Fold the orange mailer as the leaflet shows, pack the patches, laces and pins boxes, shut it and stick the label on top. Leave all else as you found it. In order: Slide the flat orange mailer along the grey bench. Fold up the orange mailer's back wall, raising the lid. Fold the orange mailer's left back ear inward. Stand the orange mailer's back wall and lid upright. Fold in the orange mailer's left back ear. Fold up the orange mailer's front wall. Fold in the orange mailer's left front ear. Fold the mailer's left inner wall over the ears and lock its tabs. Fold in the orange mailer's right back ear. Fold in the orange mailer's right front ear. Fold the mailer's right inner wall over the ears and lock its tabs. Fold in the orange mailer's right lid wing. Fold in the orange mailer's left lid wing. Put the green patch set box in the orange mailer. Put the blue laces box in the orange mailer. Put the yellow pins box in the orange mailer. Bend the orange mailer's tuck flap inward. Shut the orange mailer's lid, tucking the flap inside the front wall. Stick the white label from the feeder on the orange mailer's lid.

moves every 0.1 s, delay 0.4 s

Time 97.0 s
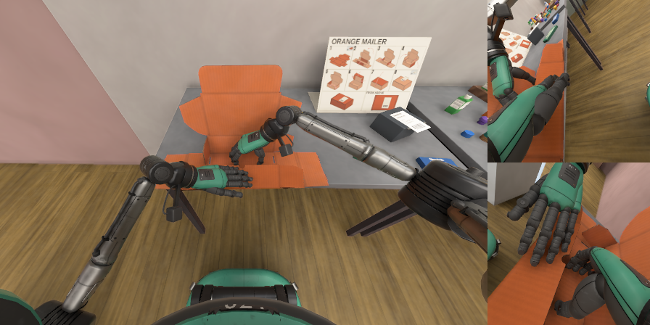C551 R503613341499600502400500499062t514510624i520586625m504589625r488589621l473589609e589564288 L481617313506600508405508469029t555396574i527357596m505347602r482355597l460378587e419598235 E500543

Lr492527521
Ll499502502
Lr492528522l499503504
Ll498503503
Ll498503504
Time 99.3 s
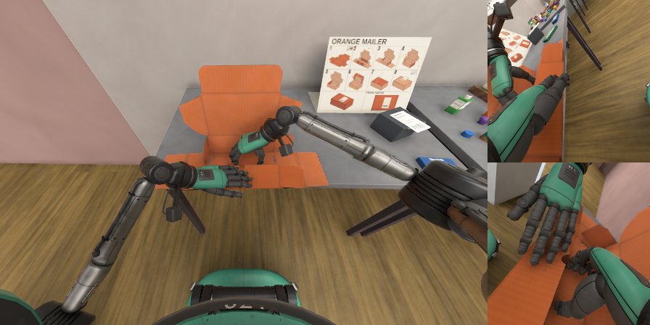C551 R503613341500600502400500499062t514510624i520586625m504589625r488589621l473589609e589564288 L481617313506600508405508469029t555396574i527357596m505347602r482354596l460377585e419598235 E500543

Ll498501501
hold
Ll497501500
Ll497500500
Lr493530523l497501500
hold
Ll498501500
Ll498502502
Ll499502502
hold
Ll499502502
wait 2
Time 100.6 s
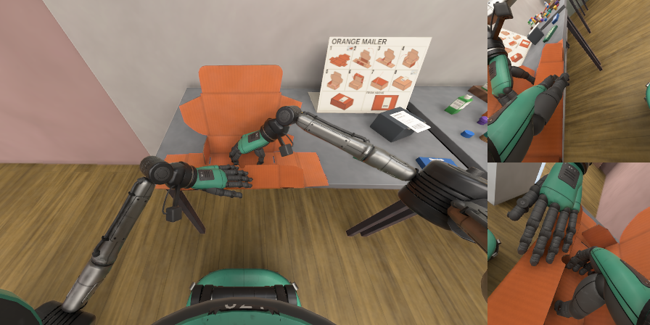C551 R503613341500600502400500499062t514510624i520586625m504589625r488589621l473589609e589564288 L481617313506600508405508469029t555396574i527357596m505347602r482354596l459377584e419598235 E500543

hold
hold
hold
hold
Ll499502502
hold
Lr492530523l499502503
hold
hold
hold
hold
Ll498502502
hold
Ll498501501
hold
hold
Ll499501501
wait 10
L499504502491495506500e509503509
L504494498492494503500
L509494490495494498500l499502501
L512501482498495493500r494522514l501500500
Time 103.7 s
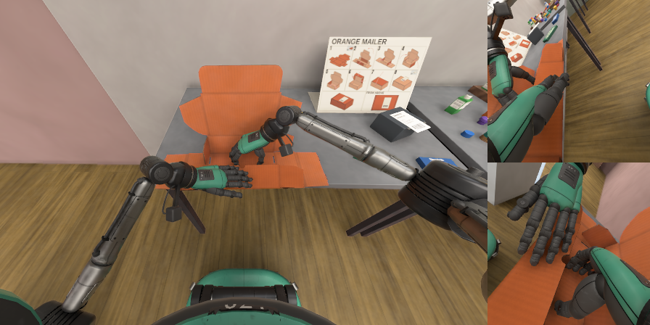C551 R503613341500600502400500499062t514510624i520586625m504589625r488589621l473589609e589564288 L481617313506600508405508469029t555396574i527357596m505347602r482354596l460376585e419598235 E500543

L514510475502496488500r495515508
L515514473505497485500r496507503l501499499
L511517472508497485500r500503501
L503517475509497486500r502497499e500483441
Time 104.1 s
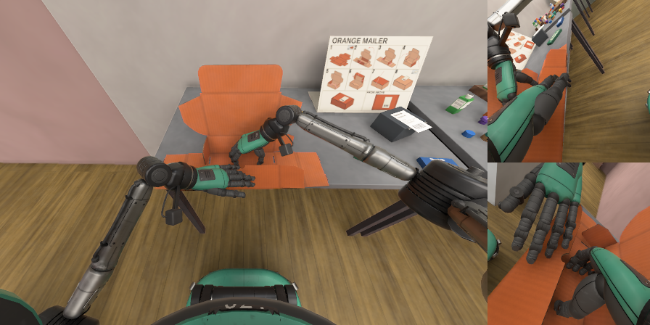C551 R503612340500600502400500498062t515510624i521585625m504588625r488589621l473589609e589563287 L484613309510599507407512465029t555396574i527357596m505347602r477372612l459378586e421599233 E500543

L486513480505499492500r506483490
L468507486500503499500r506480487
L454502491497506505500r506484488
L447500493495507507500r504490491e469483500
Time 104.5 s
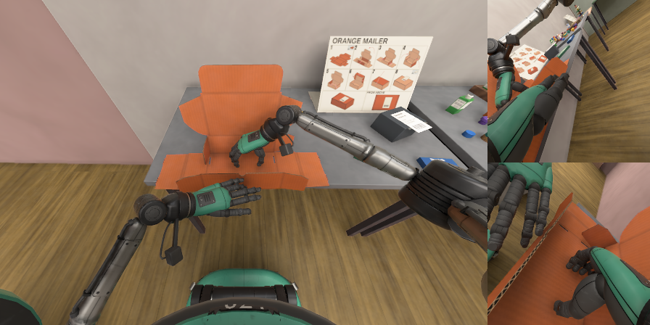C551 R503612340500600502400500498062t515509624i521585625m504588625r488589621l473589609e589563287 L490617299527595515412531463030t555396574i527357596m505347602r473383617l460377585e421597211 E500543

L444500494494508508500r502493492e472483502
L443500495494508507500r501495495e474483503
L443499498495507507500e476484505
L446499503495506506500
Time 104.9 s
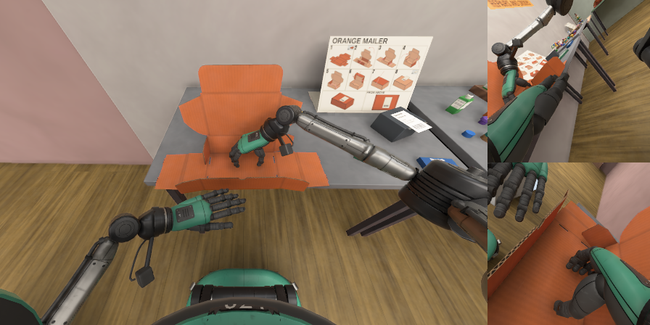C551 R503612340500600502400500498062t515509624i521585625m504588625r488589621l473589609e589563287 L479620292532593518413537467030t555396574i527357596m505347602r480363605l460377585e413589200 E500543

L456500516
L467499530498502502500
L477498538499504503500
L482496539499506504500
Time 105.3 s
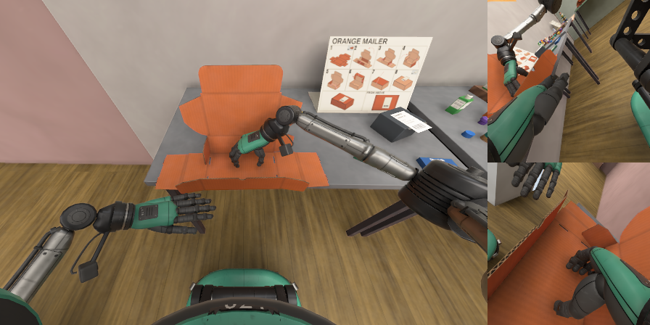C551 R503613341500600502400500498062t515509624i521585625m504588625r488589621l473589609e589563287 L455620289525596510407527474029t555396574i527357596m505347602r482355597l460377585e403582201 E500543

L484494539499507504500
L485493539499506504500
L492492539502508507500
L499491539506510511500r500499499l498500500
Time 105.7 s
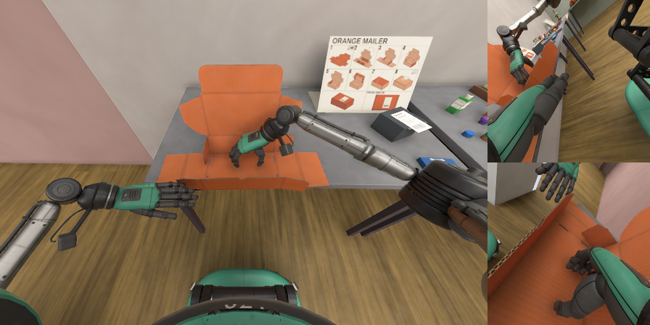C551 R503612340500600502400500498062t515509624i521585625m504588625r488589621l473589609e589563287 L440618300521598505404522480029t555396574i527357596m505347602r483355597l461377585e396581212 E500543

L507490538509511513500r496499499l499500500
L512489534508512513500
L517489529506513513500r495499498l501500500
L520489526503512514500m498499499r497499498
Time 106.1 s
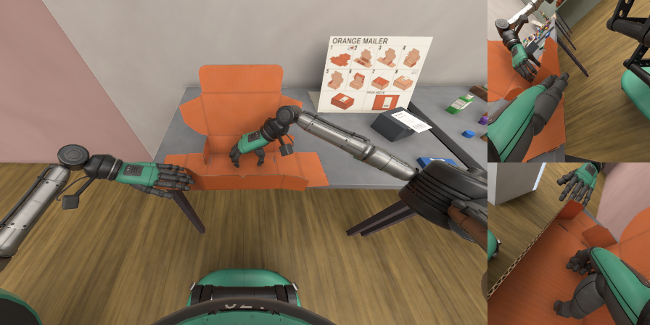C551 R503612341500600502400500498062t515509624i521585625m504588625r488589621l473589609e589563287 L435616313516599504402516490029t555396574i527357596m505347602r487355598l460377585e392580231 E500543

L526490522500512514500r499500500
L531490518498512515500m498499498r501501501
L535492513497513515500m498498498
L537494509498513515500
